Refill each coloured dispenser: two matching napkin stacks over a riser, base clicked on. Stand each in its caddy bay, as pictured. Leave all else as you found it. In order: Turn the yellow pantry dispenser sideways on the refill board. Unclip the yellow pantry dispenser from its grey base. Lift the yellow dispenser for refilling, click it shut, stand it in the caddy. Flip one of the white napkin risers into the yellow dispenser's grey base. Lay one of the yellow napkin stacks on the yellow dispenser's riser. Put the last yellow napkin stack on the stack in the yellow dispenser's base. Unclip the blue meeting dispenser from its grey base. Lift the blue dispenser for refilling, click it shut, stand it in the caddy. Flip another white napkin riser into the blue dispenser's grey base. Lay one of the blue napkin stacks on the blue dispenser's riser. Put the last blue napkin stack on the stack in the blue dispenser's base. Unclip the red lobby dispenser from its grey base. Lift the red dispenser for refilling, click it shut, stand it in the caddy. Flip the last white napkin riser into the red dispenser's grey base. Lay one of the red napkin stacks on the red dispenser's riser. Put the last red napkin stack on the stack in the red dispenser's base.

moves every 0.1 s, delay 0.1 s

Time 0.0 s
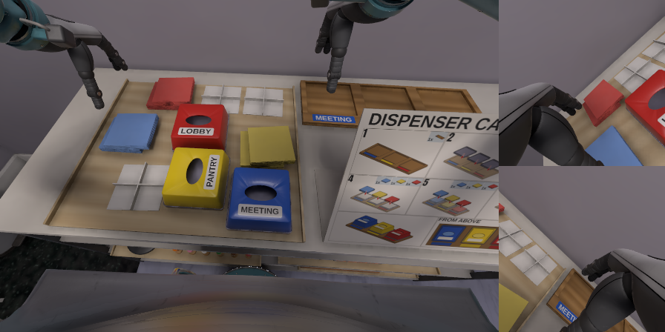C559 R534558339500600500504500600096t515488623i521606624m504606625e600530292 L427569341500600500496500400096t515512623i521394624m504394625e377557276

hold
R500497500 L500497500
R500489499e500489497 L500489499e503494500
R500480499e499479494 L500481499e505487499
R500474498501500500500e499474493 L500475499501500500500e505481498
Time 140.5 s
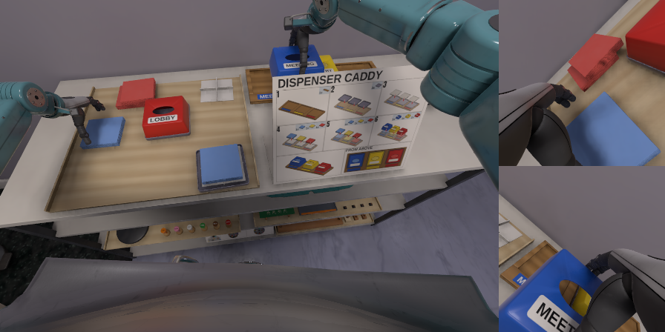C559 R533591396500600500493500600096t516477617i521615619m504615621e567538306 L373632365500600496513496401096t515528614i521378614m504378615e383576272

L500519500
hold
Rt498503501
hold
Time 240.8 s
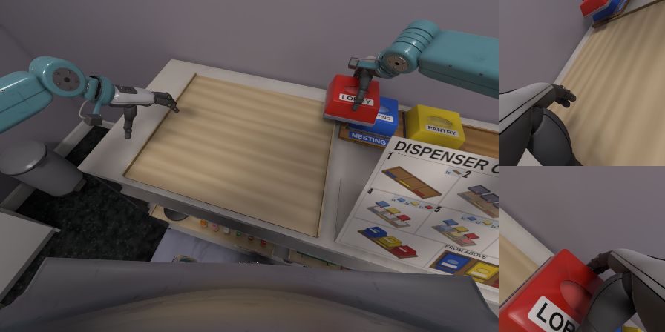C559 R583604376497600503531498595096t515477617i521614619m504615621e609542286 L429612352500600500426500433096t515528614i521378614m504378615e375557275

R553499505501501500500e511500490
R549499505501502500500e508501492
R531499503t501512504m500493502e504500496
hold
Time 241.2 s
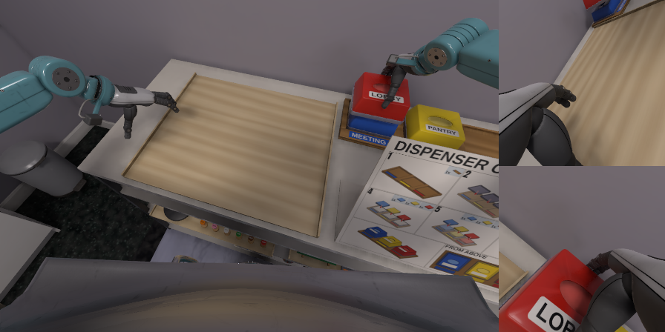C559 R602604378496600504532498595096t515477617i521614619m504615621e612542283 L429611352500600500426500433096t515528614i521378614m504378615e375557275

hold
hold
R500499500
B499498500
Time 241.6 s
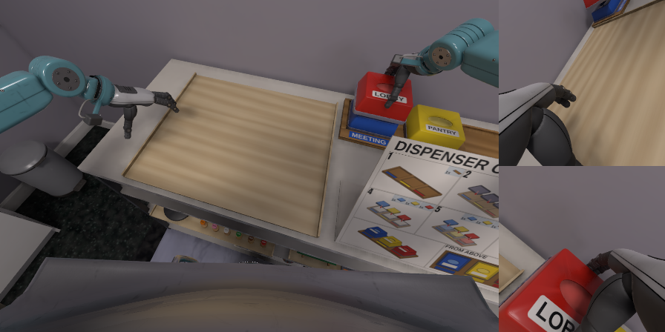C559 R602604378496600504532498595096t516477617i521615619m504615621e612542283 L429612352500600500426500433096t515528614i521378614m504378615e375557275

B498491500
B495482500
Rt498512504 B492472499
B490464499
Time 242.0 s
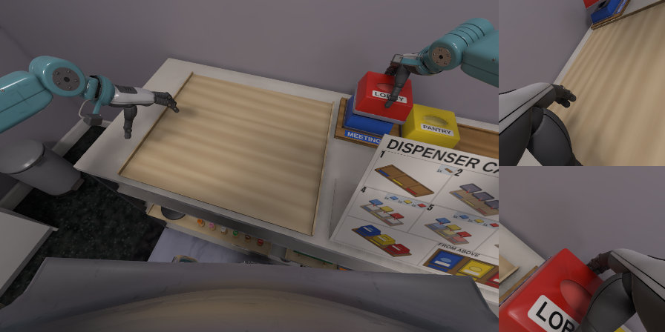C559 R602604378497600504532498595096t516477617i521615619m504615621e612542283 L429612352500600500426500433096t515528614i521378614m504378615e376557275

B488456500
B487450500
B485444500
B484440500
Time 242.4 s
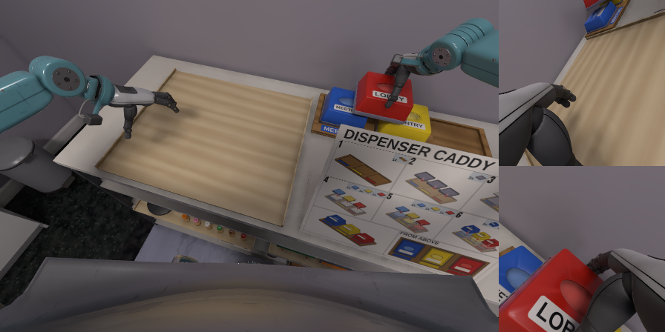C559 R602604378497600504532498595096t515478617i521615619m504615621e612542283 L429612352500600500426500433096t515528614i521378614m504378615e376557275

B483438499
B482437499
B483437500
B483438500
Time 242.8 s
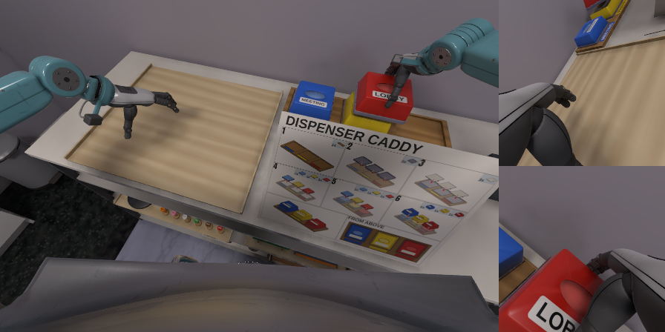C559 R602604378497600504532498595096t515478617i521615619m504615621e612542283 L429612352500600500426500433096t515528614i521378614m504378615e375557275

B484441499
B485445499
B487451500
B489458500
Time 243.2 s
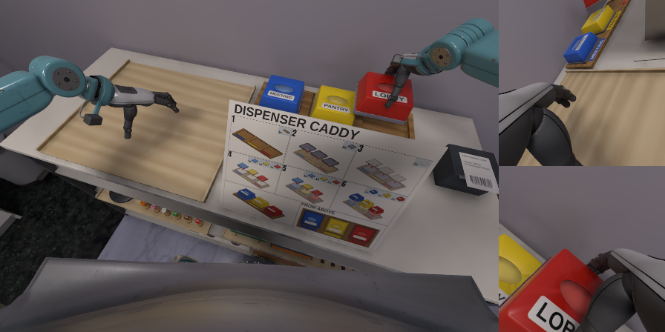C559 R602604378496600504532498595096t515478617i521615619m504615621e612542283 L429611352500600500426500433096t515528614i521378614m504378615e375557275

B490465500
B492474500
B495483500
B498492500
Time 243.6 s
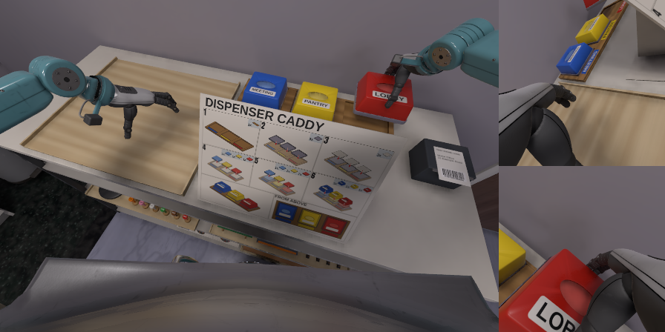C559 R602604378496600504532498595096t515478617i521615619m504615621e611542283 L429611352500600500426500433096t515528614i521378614m504378615e375557275

hold
hold
hold
hold
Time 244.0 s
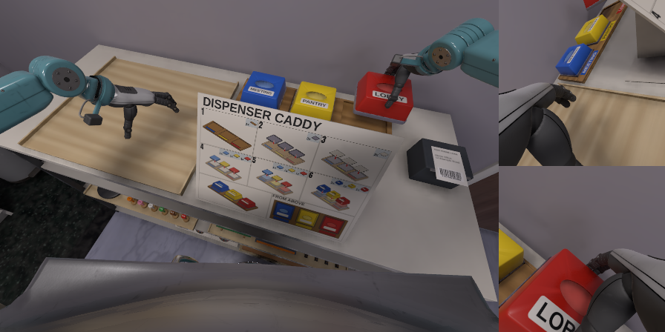C559 R602604378497600504532498595096t515478617i521615619m504615621e612542283 L429612352500600500426500433096t515528614i521378614m504378615e376557275

hold
hold
R497519501
R495537503
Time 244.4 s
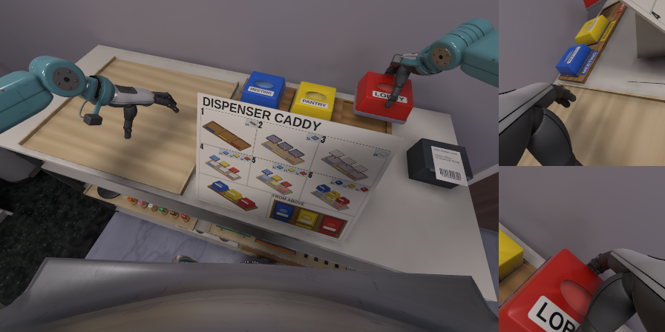C559 R602607378497600504532497595096t515478617i521615619m504615621e611543284 L429612352500600500426500433096t515528614i521378614m504378615e376557275

R495530502
R498509501500499500500
hold
hold
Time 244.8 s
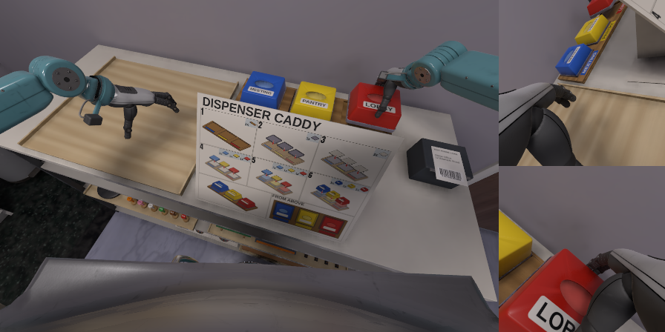C559 R600614379496600503532498595096t515478617i521615619m504615621e609547285 L429612352500600500426500433096t515528614i521378614m504378615e375557275

hold
R502512504498501502500
R504524507497501504500
R503525505498501504500
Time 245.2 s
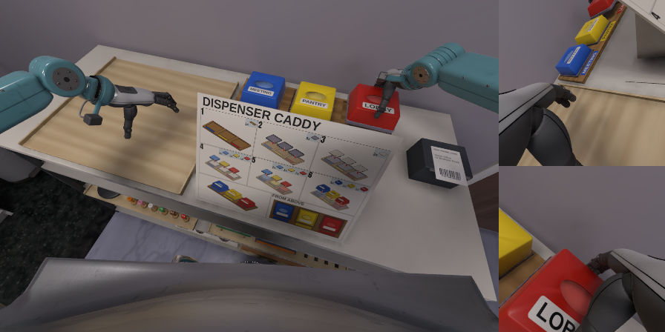C559 R601620380493600501532501595096t515478617i521615619m504615621e606550288 L429612352500600500426500433096t515528614i521378614m504378615e375557275

R501516502
R502508501
R503503501500500499500
R501504501501500497500
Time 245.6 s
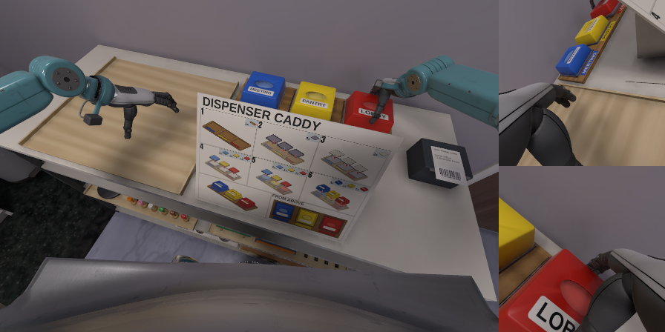C559 R602625381492600501533502594096t515478617i521615619m504615621e603553289 L429612352500600500426500433096t515528614i521378614m504378615e375557275

R497507499502500495500
R496506498502500496500t500512504m500494501
R499501499
hold
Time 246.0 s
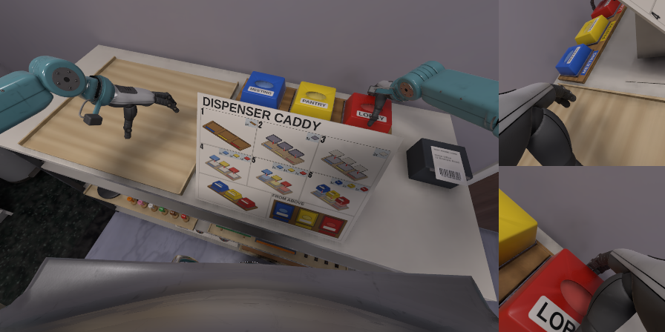C559 R601627381497600503533498594096t515478617i521615619m504616621e604554288 L429612352500600500426500433096t515528614i521378614m504378615e375557275

hold
R500501500t497506503i499494503m500497501
Rt499500500i499500500m500500501
Rt498500499i500501499m500501499
Rt503499499i501501499m500502499
Rt503498498i500502499m500502498
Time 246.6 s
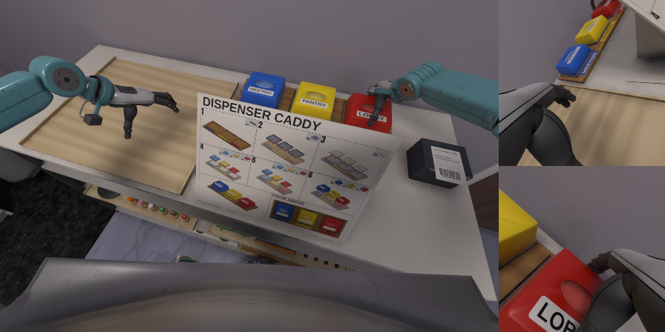C559 R601627381497600503533498594096t514476617i521617618m504617620e604554289 L429612352500600500426500433096t515528614i521378614m504378615e376557275

Rt498497498i500502498m500502498
R500500500t496492493i500508493m500509492
Rt498492493i500507494m500508493
Rt501496496m500505495
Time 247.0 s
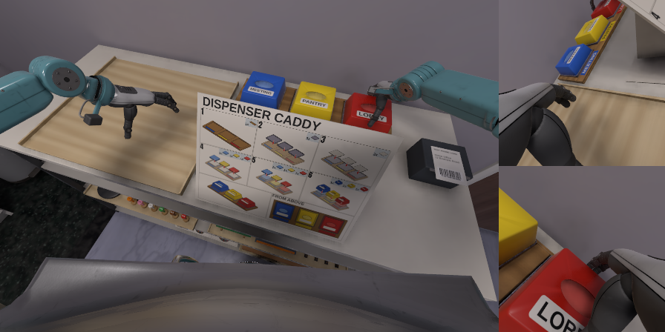C559 R601627381497600503533498594096t513469612i521622613m504623615e604554288 L429612352500600500426500433096t515528614i521378614m504378615e375557275

Rt502500500
hold
Rt501501501
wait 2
R500482500e506487499
R500465500e511478496
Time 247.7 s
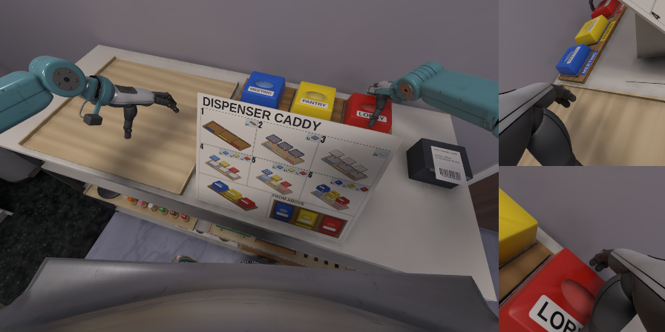C559 R601626381497600503533499594096t515468610i521625611m504626612e604552288 L429612352500600500426500433096t515528614i521378614m504378615e375557275

R500455500
R500455499
R500454500
R499458501
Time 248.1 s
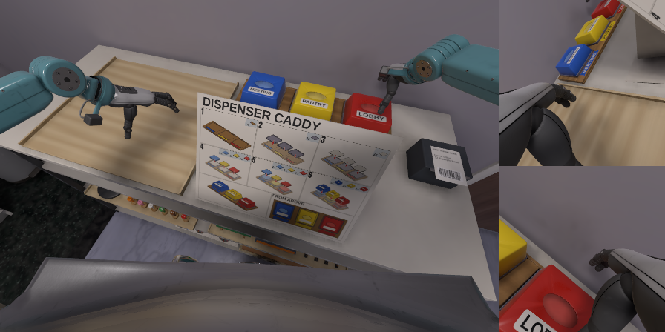C559 R602608381497600503533498594096t515468610i521625611m504626612e609543286 L429612352500600500426500433096t515528614i521378614m504378615e375557275

R500474500
R500490500
R500499500
hold
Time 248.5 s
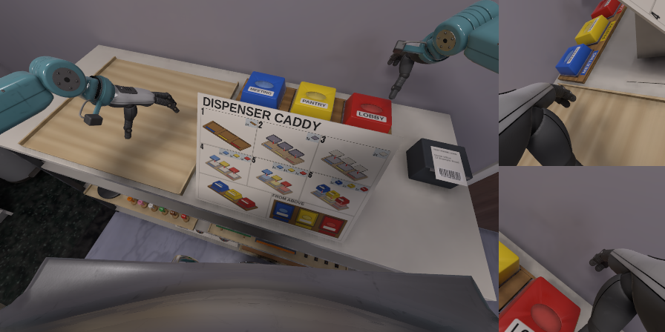C559 R602598381497600503533498594096t515468610i521625611m504626612e610540285 L429612352500600500426500433096t515528614i521378614m504378615e376557275

hold
hold
hold
hold
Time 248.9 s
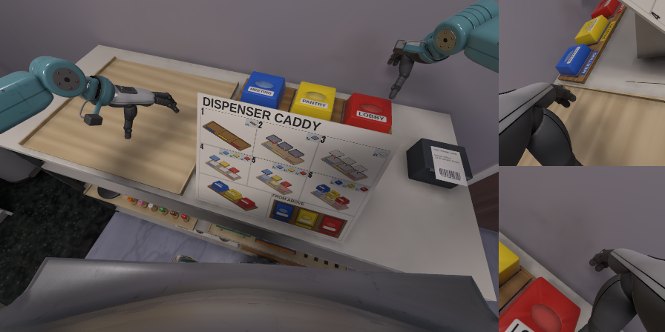C559 R601598381497600503533498594096t515468610i521625611m504626612e610540285 L429612352500600500426500433096t515528614i521378614m504378615e376557275

hold
hold
hold
hold
